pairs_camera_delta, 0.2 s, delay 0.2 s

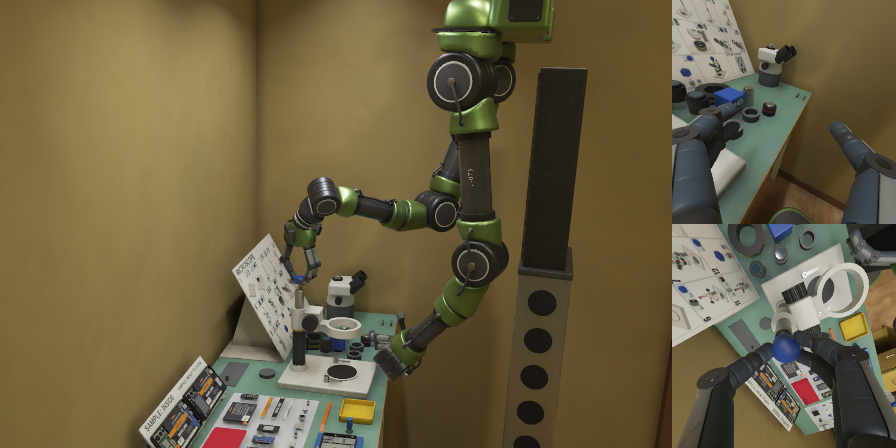R -96 139 1674, -2 97 24, 85 14 -50, 19, tips 0 -18 144, 12 18 146, -12 18 147. L 159 303 1761, -21 -6 98, 97 -14 20, 102, tips 0 60 145, 12 -59 147, -12 -59 146. Base. Camera 1591, 3 -97 -23

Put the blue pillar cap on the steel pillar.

R: position x=+0 y=+1 z=+2 rotation rx=-0.6 ry=-0.1 rz=+0.3 grip=-15 thumb thumb_x=+0 thumb_y=+31 thumb_z=-17 index index_x=+0 index_y=-29 index_z=-15 middle middle_x=+0 middle_y=-30 middle_z=-15 | L: position x=+0 y=+0 z=+0 rotation rx=-0.1 ry=+0.0 rz=+0.1 grip=+1 thumb thumb_x=+0 thumb_y=+0 thumb_z=+0 index index_x=+0 index_y=+0 index_z=+0 middle middle_x=+0 middle_y=+0 middle_z=+0 | base forward=+0 left=+0 turn_left=+0.0
